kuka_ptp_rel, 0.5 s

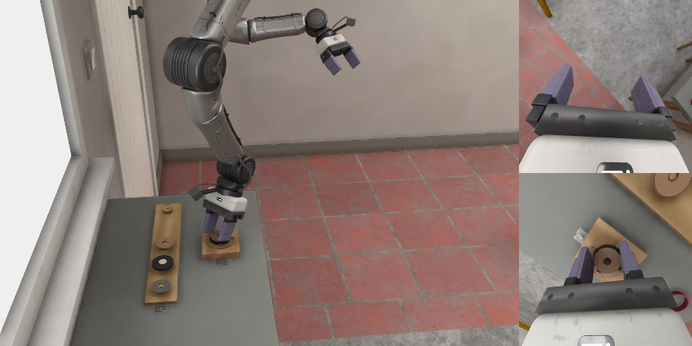R joints -45 43 -34 88 4 -55 4, -122 -433 52, -32 -32 -89, -71 71 0, 43. L joints -26 2 -1 121 42 -65 127, 314 132 265, 47 -60 -64, -75 -65 6, 94. Torso joints 628. Base. Camera -108 -1610 911, 7 86 -51, 100 -9 -1

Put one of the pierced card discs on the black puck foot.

R: PTP_REL {A1 0.74, A2 -0.66, A3 -0.22, A4 -1.47, A5 -0.02, A6 0.61, A7 -0.40}
R: GRIP(51.8)
